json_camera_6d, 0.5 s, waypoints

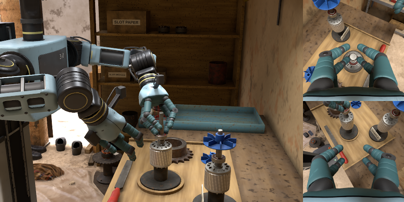R -62 108 811, 40 59 70, 78 18 -59, 45, tips 19 -31 131, 19 30 131, -19 31 131, -19 -31 130. L 31 75 962, 26 88 -40, -93 11 -36, 15, tips 18 16 131, 19 -15 131, -19 -16 131, -19 16 131. Camera 1346, 0 -96 -29
{"right": {"position": [-0.062, 0.108, 0.811], "rotation": [0.479, -0.788, 0.387, 0.783, 0.184, -0.594], "gripper": 0.045, "thumb": [0.019, -0.031, 0.131], "index": [0.019, 0.030, 0.131], "middle": [-0.019, 0.031, 0.131], "ring": [-0.019, -0.031, 0.130]}, "left": {"position": [0.031, 0.075, 0.962], "rotation": [0.272, -0.462, -0.844, -0.927, 0.108, -0.358], "gripper": 0.015, "thumb": [0.018, 0.016, 0.131], "index": [0.019, -0.015, 0.131], "middle": [-0.019, -0.016, 0.131], "ring": [-0.019, 0.016, 0.131]}}

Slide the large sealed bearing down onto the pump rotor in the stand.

{"right": {"position": [-0.060, 0.109, 0.810], "rotation": [0.480, -0.787, 0.387, 0.783, 0.186, -0.594], "gripper": 0.046, "thumb": [0.019, -0.031, 0.130], "index": [0.019, 0.031, 0.131], "middle": [-0.019, 0.031, 0.131], "ring": [-0.019, -0.032, 0.130]}, "left": {"position": [0.032, 0.081, 0.963], "rotation": [0.277, -0.459, -0.844, -0.927, 0.104, -0.361], "gripper": 0.028, "thumb": [0.018, 0.028, 0.131], "index": [0.019, -0.027, 0.131], "middle": [-0.019, -0.028, 0.132], "ring": [-0.019, 0.029, 0.132]}}
